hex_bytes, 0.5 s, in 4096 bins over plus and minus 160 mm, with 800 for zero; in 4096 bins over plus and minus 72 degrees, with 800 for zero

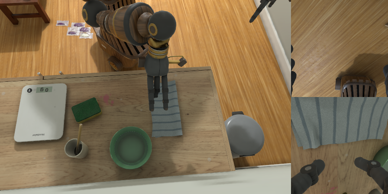R 36 631 290, -7 93 -37, 16 -35 -92, 43, tips 0 -31 145, 23 103 129, 0 30 147, -23 103 129. L 580 722 759, 0 100 0, -65 0 -76, 126, tips 0 76 145, 23 -74 147, 0 -74 147, -23 -74 147. Camera 713, 2 93 38, 100 -2 0

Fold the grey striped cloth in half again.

9C8A7E8D49C28127BEA6380080080080080080080080080080080080080A7FB7FF800800800000800800800800800800800800800800800800
